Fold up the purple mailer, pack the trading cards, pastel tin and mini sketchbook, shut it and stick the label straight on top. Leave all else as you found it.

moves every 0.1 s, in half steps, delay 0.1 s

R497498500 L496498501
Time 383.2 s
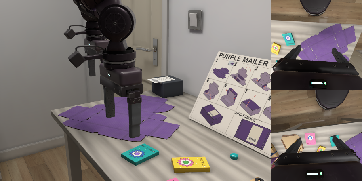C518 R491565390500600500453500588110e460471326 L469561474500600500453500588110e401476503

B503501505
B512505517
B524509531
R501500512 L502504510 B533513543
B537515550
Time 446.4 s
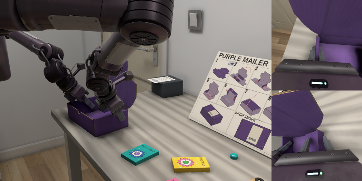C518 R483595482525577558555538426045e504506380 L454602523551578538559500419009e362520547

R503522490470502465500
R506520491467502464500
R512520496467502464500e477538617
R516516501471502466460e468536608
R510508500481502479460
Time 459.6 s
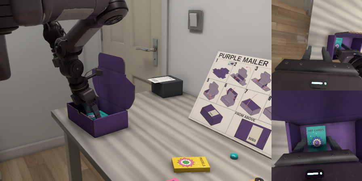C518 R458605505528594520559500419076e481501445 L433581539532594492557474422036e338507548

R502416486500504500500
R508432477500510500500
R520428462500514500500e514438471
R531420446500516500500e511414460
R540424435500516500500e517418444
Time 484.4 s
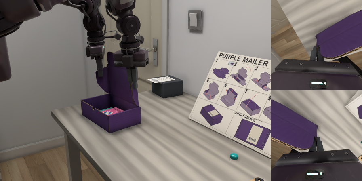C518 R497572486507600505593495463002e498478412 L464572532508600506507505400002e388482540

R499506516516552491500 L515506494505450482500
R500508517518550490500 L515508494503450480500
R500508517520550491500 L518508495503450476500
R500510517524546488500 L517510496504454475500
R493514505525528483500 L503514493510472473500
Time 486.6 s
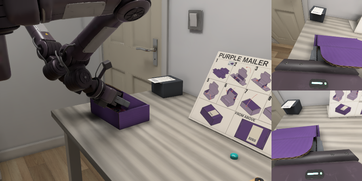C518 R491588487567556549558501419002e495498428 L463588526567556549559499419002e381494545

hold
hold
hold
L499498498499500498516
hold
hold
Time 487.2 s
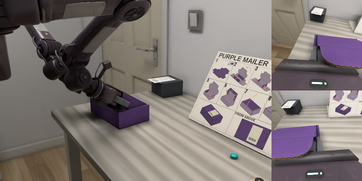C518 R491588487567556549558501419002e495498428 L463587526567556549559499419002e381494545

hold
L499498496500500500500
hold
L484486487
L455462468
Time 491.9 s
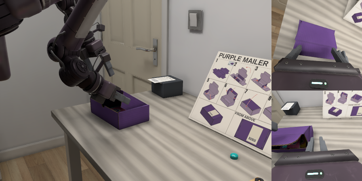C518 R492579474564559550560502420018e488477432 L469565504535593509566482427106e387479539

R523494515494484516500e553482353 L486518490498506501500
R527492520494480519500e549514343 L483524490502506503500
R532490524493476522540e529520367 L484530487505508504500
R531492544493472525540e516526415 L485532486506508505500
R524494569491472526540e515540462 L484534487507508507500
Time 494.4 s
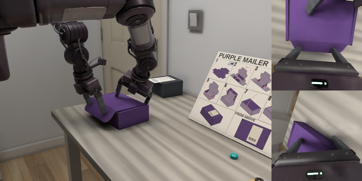C518 R493597517471586541586543471109e498500422 L461595498523596517558501418106e402492533

L450504467483500522500e497498502
L459490473e493492505
R499496496507500503500 L476482483e493492505
R503492493517500510500 L494478495
R504492492515500511500 L502484499
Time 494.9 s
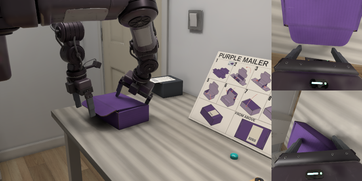C518 R493596517468583545584547473109e499501419 L452595492512599509557500418106e401492534

hold
hold
hold
hold
hold
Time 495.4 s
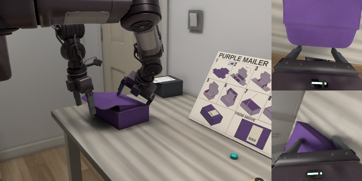C518 R494596516465580549582551476109e501503415 L453593492511599509557501418106e401491534

L503488500500498500500
R496500498 L506478501
R492498496 L510484503
R490498492503498500500 L511494509
R493494493508498504500 L512498511
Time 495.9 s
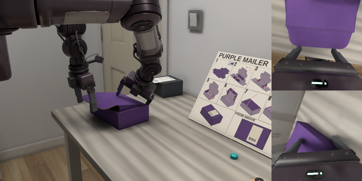C518 R493596516465580549582551476109e501503415 L455590492511599509558501419106e401489534

R497490492510500508500 L514498510
R498484494506500505500 L516500513
R496480498 L523500518
R492476499 L526500523
R486478498 L530500525
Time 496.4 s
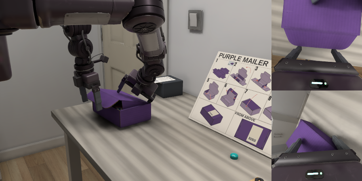C518 R494592515462575554581555479110e502503410 L459591495510599508557500418105e401490533

R488482496 L533498526
R493484497 L532498524
L527498520
R494498499 L522498517
R493508497 L515500514
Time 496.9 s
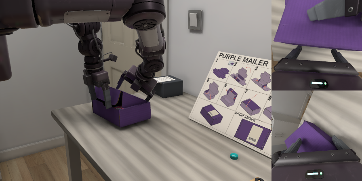C518 R494589515462575554581555479110e503502409 L466591500510599508557500418106e403490532

R488518496 L511500512
R487524495 L509500509
R488526494 L505498507
R493528493 L497498500
R492526496 L493496497
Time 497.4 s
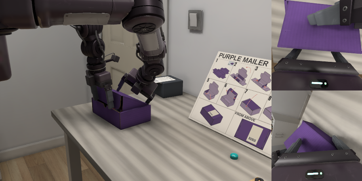C518 R494592515462574555580556480109e502504410 L468592502510599508557501418106e404491531

R493514497492498496500 L479492488
R493512497491500494500 L468488479
L474492484e493494505
R494504499496500498500 Le500492497
L497500500
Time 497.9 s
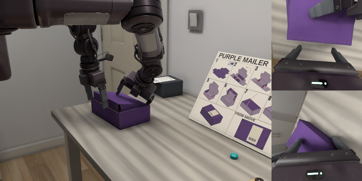C518 R493595515463577551582553478109e502504412 L463590498511599509558500419106e402490533

R497502500
hold
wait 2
L494500499
hold
hold
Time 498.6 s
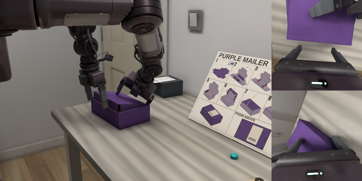C518 R493595515463578551582553478109e502504413 L463590498511599509558501419106e402489532

hold
R498504501493504493500 L488482504491492487460
R501508502485506489500 L477466506482486474460
R498510504484504487500 L474460511480484468460
R497508507484502487500e485484545 L479460515480482468500
R499508506488500489500e483484542 L492460527480482468460
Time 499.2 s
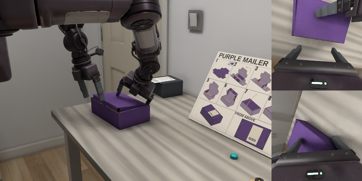C518 R493596515468583545584547472109e500502417 L459585499527596500563483425103e387489542

R502510503491500491500e489494532 L503464542480484468460
R503510500494502495500 L517474552479486471460
R503508500 L528484556480486472466
L534490562484486474500
R504502499 L535492561486488476500
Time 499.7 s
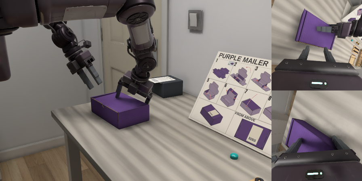C518 R493598516472588539586541469109e498500422 L461576510552585489565453440050e359495550

R507478503 L535492561483488475500
R510450500498498494500 L535490561484486474500
R515430482496478488500 L531486559483484473500e477520499
R520424462492460479500 L528484554482484471500e482520498
R521428453492452474500e485430503 L525484553480484468500
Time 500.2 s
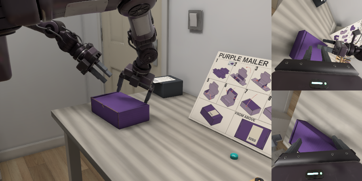C518 R495591516473589537588538471109e498493421 L471574528572568485557430457032e350502550

R519436447492450474460e486442500 L525484553480484468500
R516448442490448475460e489456495 L526484555480482468500
R511460436490448475460e492462489 L526482555479482466500
R505472428490450475460e496468481 L527482552479482466500
R502476423490450475460e500474473 L527482552481482467500
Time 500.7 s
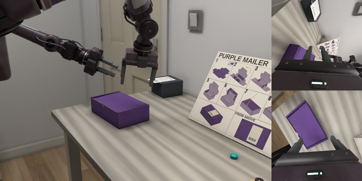C518 R500573501484597517597513519091e495476418 L479570545592537488535408484032e347510549

R499478422490450475460e501476470 L527480552481482467500
R501480428491454477460e501478470 L523482550481484469500
R501488456495472486466e500488483 L514490530489490481500
R500496486498490497500
hold
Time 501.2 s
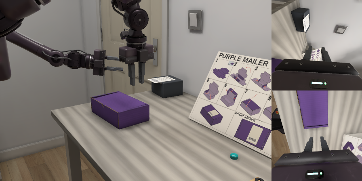C518 R500568483500600507583496556019e496469408 L486566559600510498510401504032e352520547

hold
hold
hold
R499498496 L499496496
R498496494 L501496494
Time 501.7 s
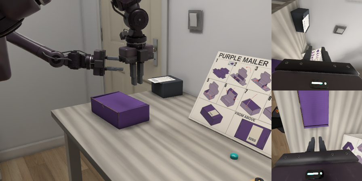C518 R500568483500600506582497557013e495469409 L486566559600509498509401504032e352521547

hold
hold
hold
R499500498 B503500500
B510498500
B520496500
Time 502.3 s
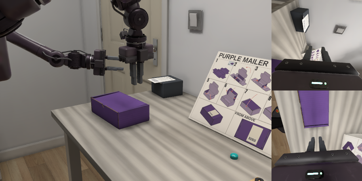C518 R500567483500600506582497557013e496469409 L486566559600509499509401504032e352521548

B530494500
B536493500
B539492501
B538493501
B533494500
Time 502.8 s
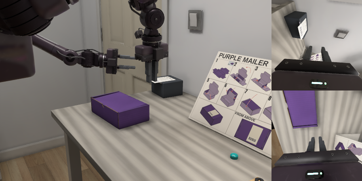C518 R515568492499600506582497557013e510469418 L502566568600510499510401504032e367521556

B526495500
B517496500
B508498500
hold
hold
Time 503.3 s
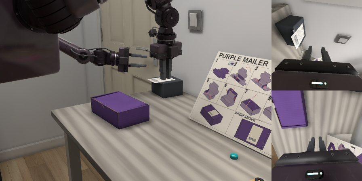C518 R526568498500600506582497557013e522469423 L512566574600510499510401504032e377520562

hold
hold
hold
hold
hold
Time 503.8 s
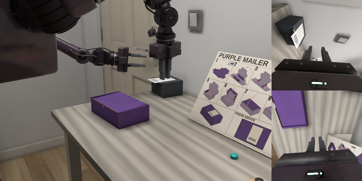C518 R526567498500600506582497557013e521469424 L512566574600509499509401504032e377521562

hold
hold
L499542496
L502588496
L503604493
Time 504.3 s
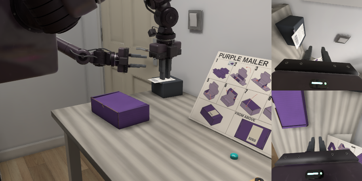C518 R526567498500600506582497557013e521469424 L512569574600509499509400504032e379522562

L505594494
L520558493
L535520495
L535500497
L525500497
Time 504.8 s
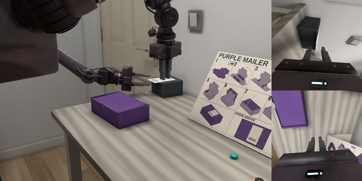C518 R526567498500600506582497557013e521469424 L517589573600509498509400504032e390535556

L513498498
hold
hold
L496498498500500500468
hold
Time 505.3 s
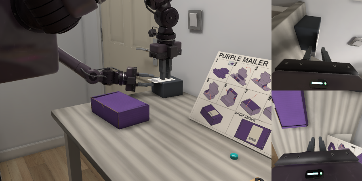C518 R526567498500600506582497557013e521469424 L521589573600509499509401504032e393536555

hold
hold
hold
hold
hold
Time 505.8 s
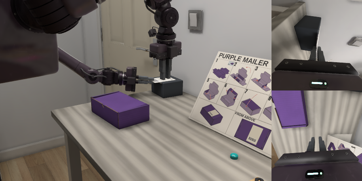C518 R526567498500600506582497557013e521469424 L520589573600509499509401504001e393536555

hold
hold
L498488497
L498476497e501482509
L499460498
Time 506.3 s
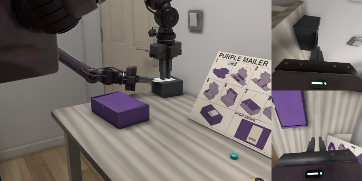C518 R526568498500600506582497557013e521469424 L520588573600509499509401504000e392536556

L499448498500500500500
L499436498
L495430493
L479434466500498500500
L459442436500496500500
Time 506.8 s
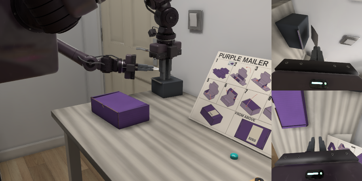C518 R526567498500600506582497557013e521469424 L519572572600509499509401504000e387527560

L446454420500494500500
L443466415500494500500e451482503
L443476413500496500500e460488499
L445480412502496499500e465498495
L444490410500496497500e471506494
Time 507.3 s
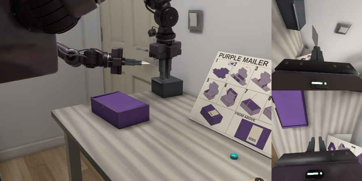C518 R526567498500600506582497557013e521469424 L504562550599510505510401505000e371520562

R493500500 L441500409499496498500
R459502512 L442504411500494500500
R423506523 L442510411500494500500
R408508528 L442514411499496498500
R406508530 L442518414500496497500e507546483
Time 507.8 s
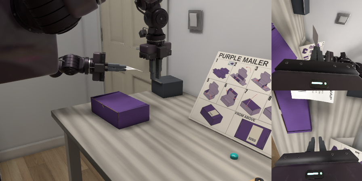C518 R515568502500600506582497557013e520470427 L488564525599510510510401505000e364525559

R406506530 L445528414502494499500e518556480
R408506528 L451540420500494500500e519566472
R408508528 L465562444500494500500e521566468
R414506527 L481576469502494499500e523556469
R447504515 L492550486
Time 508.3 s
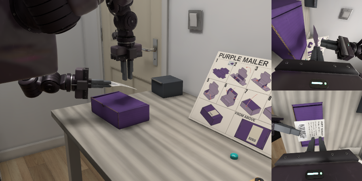C518 R489571511500600506582497557013e515471442 L475576506598510515509401506000e367541552

L498516494
hold
hold
R499498496502500499500
hold
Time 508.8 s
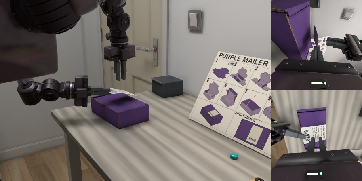C518 R485571512500600506582497557013e512472445 L475580505598509516508401506000e369545550

L497500500
L500500500
hold
hold
hold
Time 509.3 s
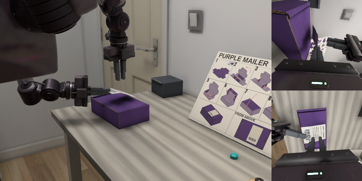C518 R484571512500600506582496557013e512472445 L475581506598509516508401506000e369545550

R500528500500502500500 L499508498
R500550500 L497520500498500501500
R500538497 L496528498
R502516499501500502500 L497528495
R500536497 L495526493
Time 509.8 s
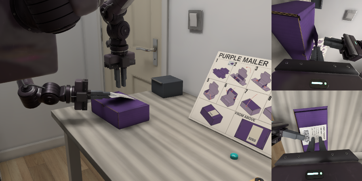C518 R485578513500600506583496556013e513476448 L474585506598510516509401507000e369546549

R499564496 L495520493
R498560497 L498512497
R499538498 L499504498
R499522498
R500514497
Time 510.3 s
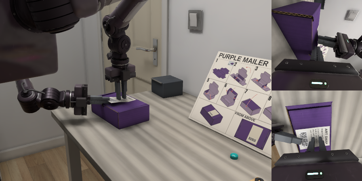C518 R485591513500600506583497556013e513483451 L474590505598510516509401506000e369548547

R500514497 L499494496
L500490497500500497514
hold
hold
hold
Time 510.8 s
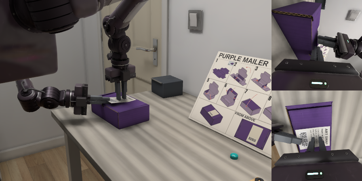C518 R485591513499600506583497556013e513484451 L474590505598512516511401507001e369547548

hold
hold
L491502494
L466498490
L444496486e454492493
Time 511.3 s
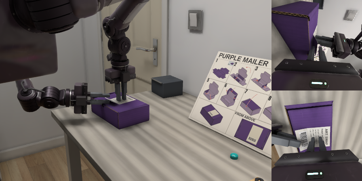C518 R485592513499600506583497556013e513484451 L473588505598509516508401506013e369547548

L456496489
L485496496
hold
hold
hold
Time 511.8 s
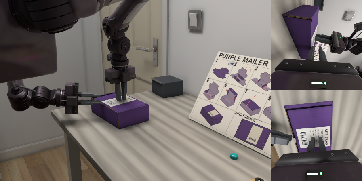C518 R485592513500600506583497556013e513484451 L466587504598510516509401506014e362546547

hold
hold
L500500497
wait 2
R500492497500500500540 L472480522500500500540
R500480497500500500540 L442460546500500500540
R499478498500502500540 L429454555500500500540
R496484498500500500540 L435456551502500499540
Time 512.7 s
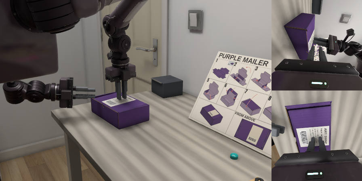C518 R485590513500600506583497556014e513483451 L458582511598510516509401507014e355539549

R498494497501500502539 L461472528502500499540
R502502496 L490490507
R502508496500500500500
R500512497
R499516498
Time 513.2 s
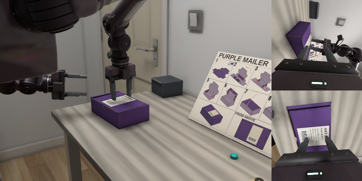C518 R485590513500600506583497556059e513483450 L451577517598510516509401506059e346527551

R499516498
hold
R499504496
R495492493
R489482488e498484497
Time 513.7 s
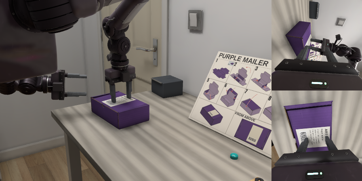C518 R484592513500600506583497556059e513484451 L451578517598510516509401506059e346527551

R481484484
R477494482
R482506485
R491514491
R497514495
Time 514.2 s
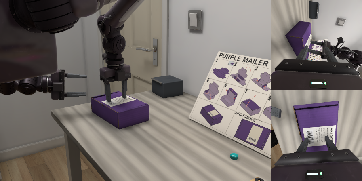C518 R480591510500600506583497556059e513482451 L451577517598510516509401506059e346527551

R499510498
R500506497
hold
hold
hold
R505468489
